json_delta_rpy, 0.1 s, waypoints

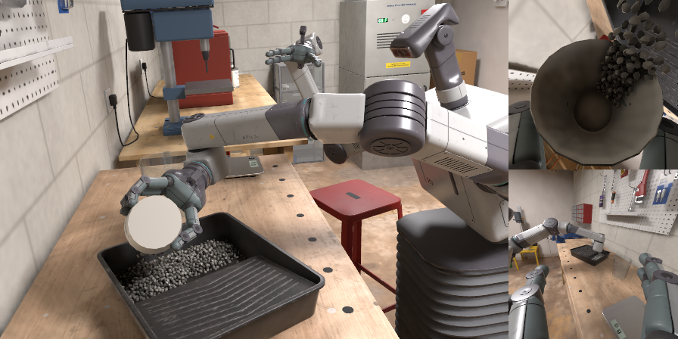R 464 -340 320, 44 90 -7, 90 -43 13, 126, tips 0 -75 146, 12 74 147, -12 74 147. L 832 322 160, 41 91 -9, -69 25 -68, 78, tips 0 50 145, 12 -45 146, -12 -45 147. Camera 732 980 477, -10 -93 -34, -99 12 -6

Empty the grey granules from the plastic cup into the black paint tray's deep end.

{"right": {"position": {"x": -0.4, "y": -0.2, "z": 0.0}}, "left": {"position": {"x": -65.7, "y": -31.5, "z": 0.6}, "rotation": {"roll": -0.4, "pitch": -0.3, "yaw": 0.2}, "grip": 0.51, "thumb": {"thumb_x": 0.0, "thumb_y": -16.6, "thumb_z": -0.5}, "index": {"index_x": 0.0, "index_y": 11.1, "index_z": -0.6}, "middle": {"middle_x": 0.0, "middle_y": 12.5, "middle_z": -0.9}}}
